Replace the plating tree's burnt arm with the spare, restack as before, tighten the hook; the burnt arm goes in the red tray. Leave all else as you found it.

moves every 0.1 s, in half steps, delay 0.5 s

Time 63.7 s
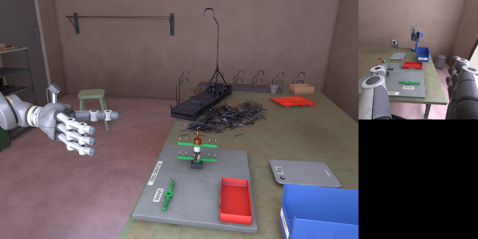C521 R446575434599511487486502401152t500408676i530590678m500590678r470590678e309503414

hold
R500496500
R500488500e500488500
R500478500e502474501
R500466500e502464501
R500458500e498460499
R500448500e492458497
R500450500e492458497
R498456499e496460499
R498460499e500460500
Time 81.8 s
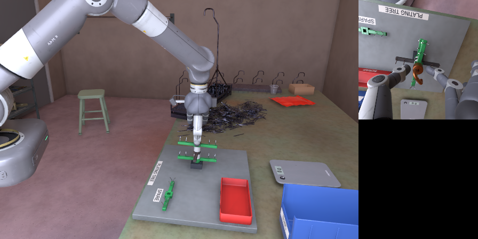C521 R518607489500600500537500593038t500468676i530624657m500530678r470624657e443488449

R500500500500608500500
R501500498500608500500
R500500500500608500500
R499500502500606500500
R499500502500606500500
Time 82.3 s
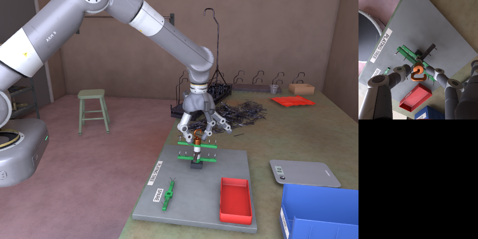C521 R518607489500600500597500525038t500468676i530624657m500530678r470624657e438488458

R500502500500608500500
R501502498500608500500
R500500497500608500500
R498500499500608500500
R500502500499608502500
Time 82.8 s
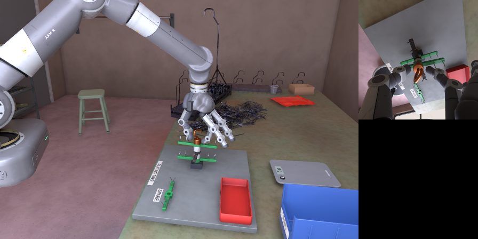C521 R518607489500600500564500423037t500469676i530624657m500530678r470624657e434490466

R502500501499608502500t500503500m500496500
R500500500498608499500t500505500m500494500
R500500500498602499500t500505500
R500500500500566500500t500505500m500494500
Rt500505500m500494500
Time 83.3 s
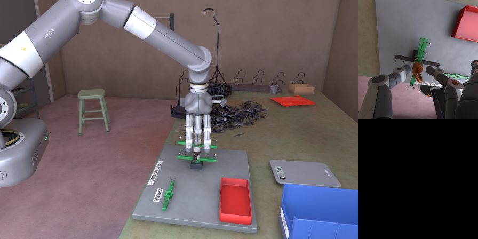C521 R518607489500600500475500403037t500469676i530624657m500530678r470624657e430495476

R498500499500502500500t500499500m500494500
Rt500502499i500500501m500496498r500500501
R500502500500496500500t500508497i500497503m500489495r500497503
R501500498500474500500t500514495i500493506m500484493r500493506
R501500498500446500500i500493506m500483493r500493506
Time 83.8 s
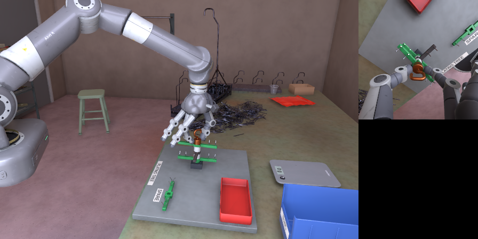C521 R518608489500600500412500452026t500474676i530624657m500523678r470624657e427500483

R500500500500420500500t500513496i500492506r500492506
R501498498500402500500i500492506m500483493r500492506
R500498500500394500500i500492506r500492506
R500500500500392500500i500492505r500492505
R500498500500390500500i500492505m500482493r500492505
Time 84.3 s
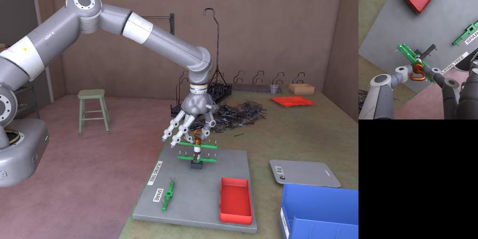C521 R518608489500600500420500440022t500475675i530620661m500520678r470620661e428498481

R500498500502390501500i500492505r500492505
R500500500502392501500i500492505r500492505e514488470
R500498500500392500500
R499498502500392500500
R499500502502392501500
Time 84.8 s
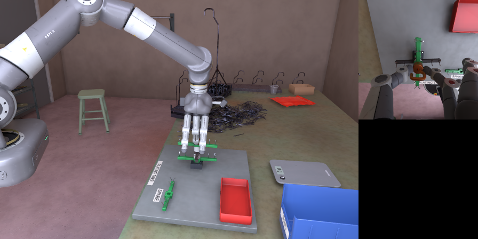C521 R518608489500600499503499400022t500476675i530608669m500521677r470608669e432493471

R499500502502392501500
R499498502500392500500
R499500502500392500500
R498500499500392500500
R498498499500392500500
